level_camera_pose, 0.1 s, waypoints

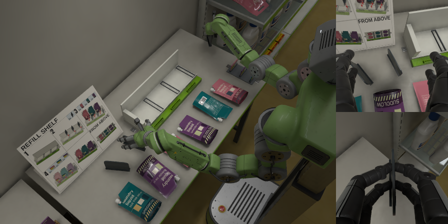R 237 1245 1409, -8 76 64, 99 1 11, 0, tips 19 -4 145, 18 9 146, -18 8 146, -18 -5 145. L -144 1187 693, -46 71 54, 77 0 64, 126, tips 18 74 147, 18 -74 147, -18 -74 147, -18 74 147. Base. Camera 2195, 0 83 56, 100 0 0
R559811602492576564599501511000t500500500i500500500m500500500r500500500 L464797423454571554577500564126t500500500i500500500m500500500r500500500 B500500500

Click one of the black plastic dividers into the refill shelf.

R558812603492576564599501511000t500532478i500456465m500457466r500541466 L463798424455571554577500564126 B501500500
